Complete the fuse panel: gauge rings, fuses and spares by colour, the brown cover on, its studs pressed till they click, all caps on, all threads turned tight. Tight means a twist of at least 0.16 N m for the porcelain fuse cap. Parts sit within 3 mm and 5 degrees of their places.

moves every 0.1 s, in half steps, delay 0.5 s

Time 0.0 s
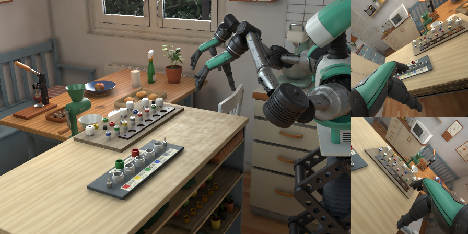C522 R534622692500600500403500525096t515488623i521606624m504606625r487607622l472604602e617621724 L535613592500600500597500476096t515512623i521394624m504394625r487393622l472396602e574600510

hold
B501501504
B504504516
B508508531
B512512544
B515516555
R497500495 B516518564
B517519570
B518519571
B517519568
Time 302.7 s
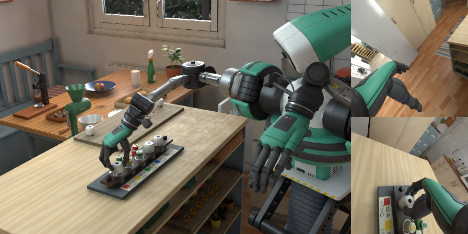C522 R449667556500600500407500463031t514522624i524567625m506569625r490543556l478541551e518615638 L551612442500600500577500564096t515512623i521394624m504394625r487393622l472396602e640600425

R500502502500534500500
R500502502500536500500
R500502502500540500500
R500502502502564498500
R500502502502590498500
R502502500502602500500e441468421
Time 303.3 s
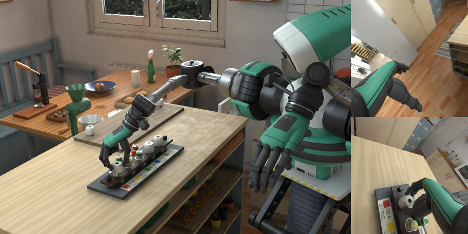C522 R449667556500600500402500479031t514523624i524567625m506569625r490543556l478541551e516614636 L551612442500600500577500564096t515512623i521394624m504394625r487393622l472396602e640600425

R502502500502604500500
R502502502502604500500
R502502500502604500500e463486418
R502502500502604500500t503517496m500491497
R502502500502604498500e477488424
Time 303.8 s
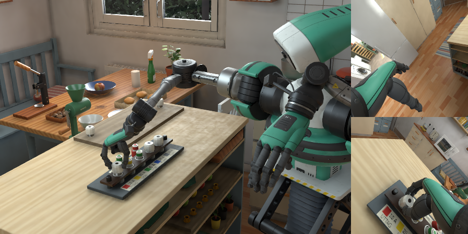C522 R449667556500600499405500532031t514523624i524567625m506569625r490543556l478541551e507610627 L551612442500600500577500564096t515512623i521394624m504394625r487393622l472396602e640600425

R502502500500604498500e483490432
R502502498500604500500e489488440
R500502498500604500500
R500502498500604500500e496506466
R500502498500604500500
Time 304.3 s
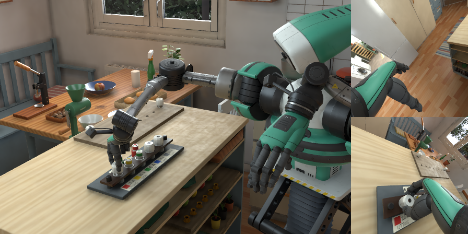C522 R449667556499600500474500596030t514523624i524567625m506569625r490543556l478541551e496606605 L551613442500600500577500564096t515512623i521394624m504394625r487393622l472396602e640600425

R500502498500604502500
R500502498498602502500
R498502498498602502500e504508532
R498502498498604502500
R498502498498606502500
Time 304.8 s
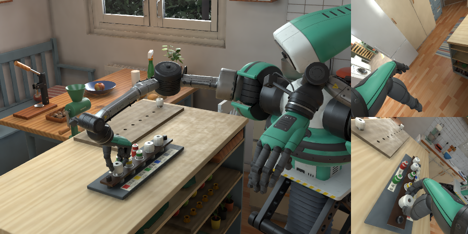C522 R450667557500600500566500575030t515523624i524567626m506569625r490543556l478541551e493604591 L551612442500600500577500564096t515512623i521394624m504394625r487393622l472396602e640600425

R498502498498604502500t501516496i498489497
R496502498498604502500
R496502498496604502500
R496502500496604502500
R496502500498606502500
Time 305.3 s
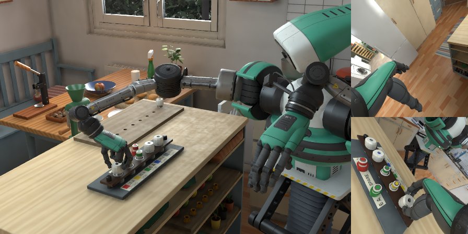C522 R450667557500600501599501488031t516523624i525567626m506569625r490543556l478541551e494607596 L551612442500600500577500564096t515512623i521394624m504394625r487393622l472396602e640600425

R496500500498598504500
R498500500498560504500t500517496i498490497m500492498
R498500500498522502500
hold
hold
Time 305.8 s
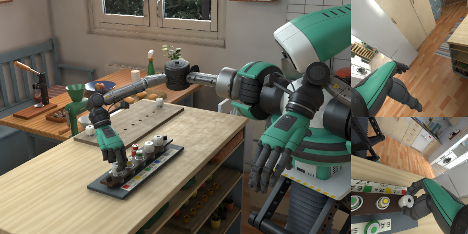C522 R450667556501600501546501411031t516523624i524567625m506569625r490543556l478541551e503610621 L551612442500600500577500564096t515512623i521394624m504394625r487393622l472396602e640600425

Rt500513497i499493498m500494498
R496498500t500504499i500498499m500498499
Rt500499500i500501500m500501500
R498496500500492502500t500499500i500501500m500501500
R498496502500456500500t500499500i499502500m500502500
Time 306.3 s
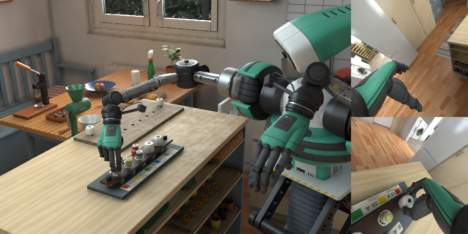C522 R450667556501600500500500400031t515522624i524567625m507569625r490543556l478541551e511612631 L551612442500600500577500564096t515512623i521394624m504394625r487393622l472396602e640600425

R498496502500418500500t500498500i500502500m500502500
R498496500500400500500t500496500i500505500m500505500r500499501l500499501e445478419
R500494498500396498500t499497500i500506500r500499502l501498503
R500492498500396498500t499499500i499504500r500498506l501498505
R502496500500396500500r500499504
R500496500502396500500
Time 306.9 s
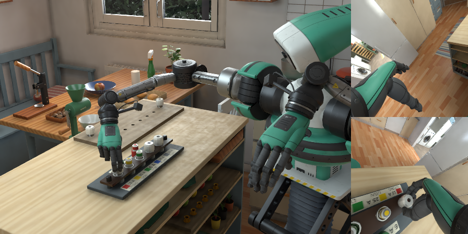C522 R449667557500600500522500403036t516520624i524571626m507571625r490543556l478541551e509611629 L551612442500600500577500564096t515512623i521394624m504394625r487393622l472396602e640600425

R500496500502396500500r500500502l500500502
R500496500502396500500e487488434
R500498500502396500500r500500502l500500502e495474450
R500498500502396500500r500500502
R500498502502396500500r500500502l501500502e502474490
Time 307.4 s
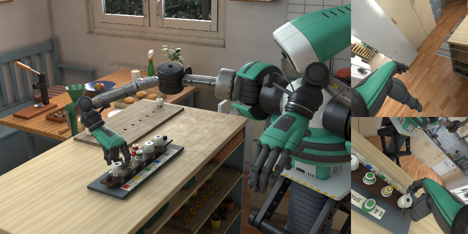C522 R449665556499600499593500464044t515518624i524576626m507576625r490541561l479539556e496608605 L551612442500600500577500564096t515512623i521394624m504394625r487393622l472396602e640600425

R500498502502396500500r500500502
R500498502502396500500
R500500502500396502500r500499501
R500500500500398500500e514480546
R502498500500398500500
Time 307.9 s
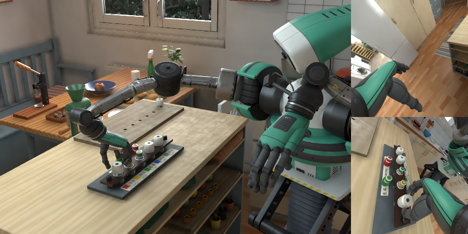C522 R449665556500600499582500557044t515518624i523576626m507576625r490541564l478539558e493604590 L551613442500600500577500564096t515512623i521394624m504394625r487393622l472396602e640600425

R502498500500398500500
R502502500500398500500
R502504500500398500500e529530586
R502504500500398500500
R500504500498398500500e545552590
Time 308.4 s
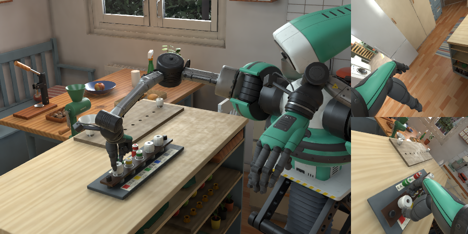C522 R449665557500600500488500599044t515518624i523576626m507576625r490540566l479539559e496598601 L551612442500600500577500564096t515512623i521394624m504394625r487393622l472396602e640600425

R500504500498396500500
R500504502498396500500
R500502502498398500500
R500504502498406500500
R500500502498442500500
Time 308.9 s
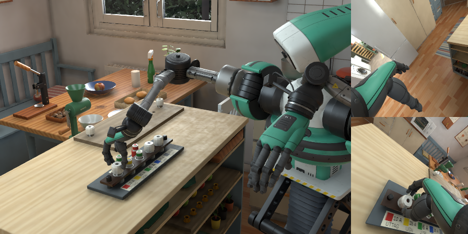C522 R450666556500600500416500554044t515518624i523576626m507576625r490540566l479539559e502603618 L551612442500600500577500564096t515512623i521394624m504394625r487393622l472396602e640600425

R498500502498480500500
hold
hold
R500502502t500502500i500497500m500497500
Rt500505500i500495500m500495500
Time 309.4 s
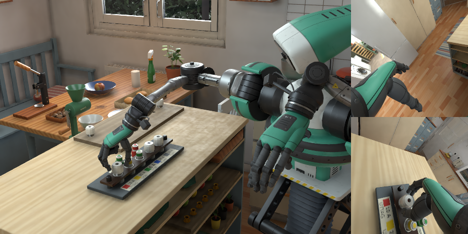C522 R450667557500600501406500467044t515518624i523576626m507576625r490540566l479539559e517616637 L551612442500600500577500564096t515512623i521394624m504394625r487393622l472396602e640601425

R500502500i500495500
R500502498500508500500t500504500i500495500m500495500
R500502498500544500500t500500501i500495500m500495500
R500500500500582500500t500499500i500499500m500495500
R500500500502600500500t501506499i500497499m499498499
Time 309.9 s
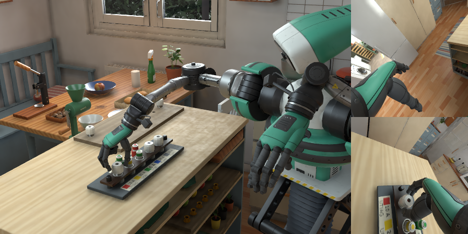C522 R449667557500600500407500463041t515519624i523575626m507574625r490540566l479539559e518617638 L551612442500600500577500564096t515512623i521394624m504394625r487393622l472396602e640601425

R500500500502604500500t502514497i499495499m499495498r500500497l500500498
R502500500502604500500t502518496i499492498m499492497e441456417
R500500500502604500500r500500497l501500497
R500500502502604500500t502517496i499491498m500490497r500500497
R500500502502606500500r500500497l501501497
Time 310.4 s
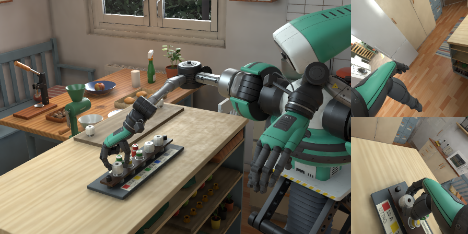C522 R449667556500600499400500504035t514520625i524570626m507570626r490540566l479539559e514614634 L551612442500600500577500564096t515512623i521394624m504394625r487393622l472396602e640601425

R500500500502606500500r500500497e469492418
R500500500502604500500t501517496r500500497l500500498
R500500500502602500500r500501497l500500498e485500438
R500500500500602500500e489496444
R500500500500602500500
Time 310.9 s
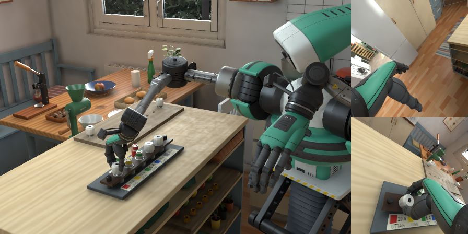C522 R449667557500600499447501585031t515523624i524568625m506569625r490540562l479539556e500605613 L551613442500600500577500564096t515512623i521394624m504394625r487393622l472396602e640600425

R500500500500602500500r499501499l500501499e492506462
R500500500500604500500
R500500500500604502500
R500500500500602502500t503517496r500501499l500501499
R500500500498602500500
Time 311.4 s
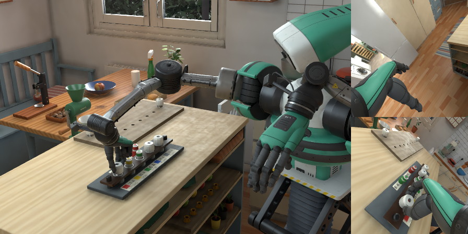C522 R449668557500600500542500591031t514523624i524568625m507570626r491541558l479540553e494604595 L551612442500600500577500564096t515512623i521394624m504394625r487393622l472396602e640600425

R498500500498602500500e511502552
R498500500500602502500
R498500500500604502500
R498500500498604502500
R498500502498604502500
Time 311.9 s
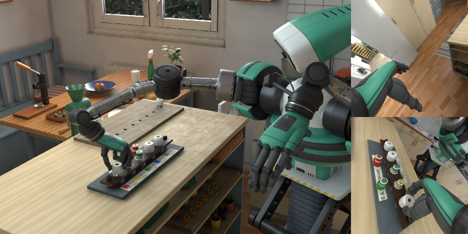C522 R450668557500600501599500516031t514523624i524568625m507570626r490542556l478541551e493607591 L551612442500600500577500564096t515512623i521394624m504394625r487393622l472396602e640600425

R498500502498604502500
R500502500500602504500t500516496i499490497r500501499
R500500500500596504500
R500500500498560502500
R498500500498520502500
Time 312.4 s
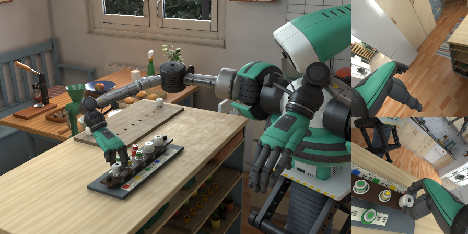C522 R450668556501600501569500427031t515523624i524569625m507570626r490542556l478542551e498608610 L551612442500600500577500564096t515512623i521394624m504394625r487393622l472396602e640600425

hold
R498498500500500502500
hold
hold
Rt501513498i498494499m499493498
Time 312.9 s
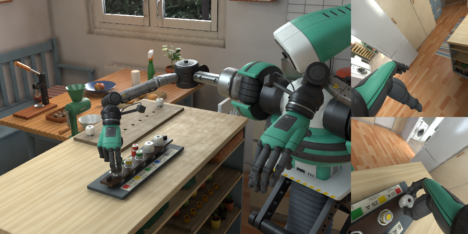C522 R450668556501600500500500400031t514523624i524568625m507569625r490543556l478542551e511612631 L551612442500600500577500564096t515512623i521394624m504394625r487393622l472396602e640600425

R498498502t500504499i499498499m500498499
R498496502t500499500i500501500m500501500
R498496502500492502500t500499500m500501500
R498496502500456500500t500498500i500501500m500501500
R500496502500416500500t500498500i500502500m500502500
R500496500500398500500t500496500i500504500m500505500r500499501l500499501
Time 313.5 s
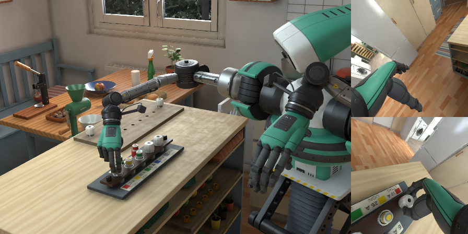C522 R450668556501600500500500400031t514522624i524568625m506569626r490543555l478542551e511612631 L551612442500600500577500564096t515512623i521394624m504394625r487393622l472396602e640600425

R500496498500394500500t500497500i500504500r500499502e443482403
R502494498502394498500i499503500r500499505l501498505
R502492500502394500500m500500499r500499504l501499504
R502496500502394500500r500499507l501498504
R500496500502394500500t501500500l501499503
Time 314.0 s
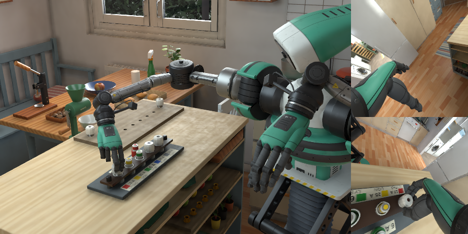C522 R449667557500600500541500409038t514520624i525573625m507573626r490543556l478542551e506611625 L551612442500600500577500564096t515512623i521394624m504394625r487393622l472396602e640600425

R500498500502394500500r500499504
R500500500502394500500r500500502l500500502e493476450
R500498500504394500500
R500498502504394500500e504468490
R500500502502396500500l500501501
